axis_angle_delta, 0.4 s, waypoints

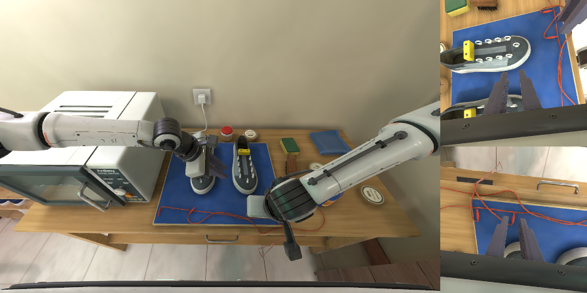R 315 -133 83, 21 -1 -98, 6 100 0, 21. L 441 -9 139, 14 -51 -85, -99 -3 -15, 22. Base. Head 0 49. Camera 148 0 608, 66 0 -75, 0 -100 0

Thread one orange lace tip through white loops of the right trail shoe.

right position: 3.9 -0.1 -4.3; rotation: -0.02 0.19 0.98 0.9; gripper: 1.3
left position: 0.0 0.0 0.0
base: 0.0 0.0 0.0
head: -0.1 -0.1
